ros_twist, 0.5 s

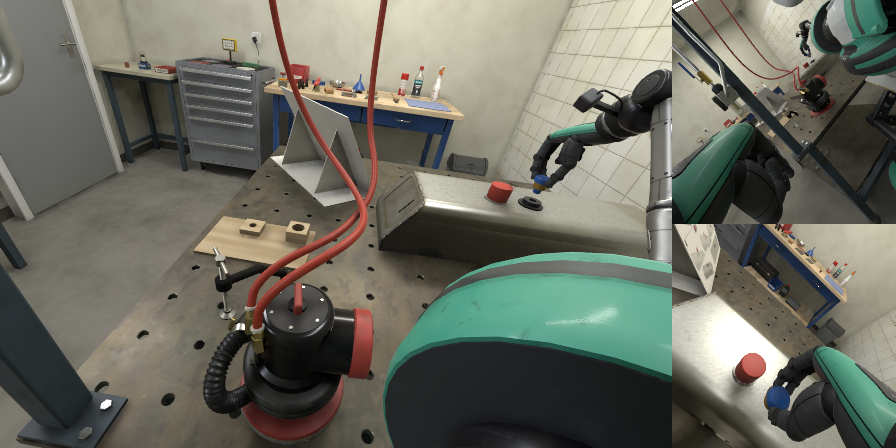R 133 -822 236, 4 -2 -100, 67 -74 5, 21, tips 15 26 124, 24 63 126, 5 62 125, -10 43 56, -22 42 51. L 346 315 218, 5 -42 -91, -9 90 -42, 0, tips 21 -44 80, 17 -47 124, 6 -44 74, -10 -40 66, -22 -38 60. Base. Head -50 28. Camera 125 -70 443, 49 -68 -55, -76 -64 11

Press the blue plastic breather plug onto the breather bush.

right_twist: {linear: {x: 0.002, y: -0.090, z: -0.013}, angular: {x: 0.07, y: 0.05, z: -0.16}}
right_gripper: {position: 0.006}
right_thumb: {thumb_x: 0.000, thumb_y: 0.000, thumb_z: 0.000}
right_index: {index_x: 0.000, index_y: 0.000, index_z: 0.000}
right_middle: {middle_x: 0.000, middle_y: 0.000, middle_z: 0.000}
right_ring: {ring_x: 0.000, ring_y: 0.000, ring_z: 0.000}
right_little: {little_x: 0.000, little_y: 0.000, little_z: 0.000}
left_twist: {linear: {x: 0.000, y: 0.000, z: 0.000}, angular: {x: 0.00, y: 0.00, z: 0.00}}
left_gripper: {position: 0.000}
left_thumb: {thumb_x: 0.000, thumb_y: 0.000, thumb_z: 0.000}
left_index: {index_x: 0.000, index_y: 0.000, index_z: 0.000}
left_middle: {middle_x: 0.000, middle_y: 0.000, middle_z: 0.000}
left_ring: {ring_x: 0.000, ring_y: 0.000, ring_z: 0.000}
left_little: {little_x: 0.000, little_y: 0.000, little_z: 0.000}
cmd_vel: {linear: {x: 0.000, y: 0.000}, angular: {z: 0.000}}
head: {pan: 0.00, tilt: 0.00}
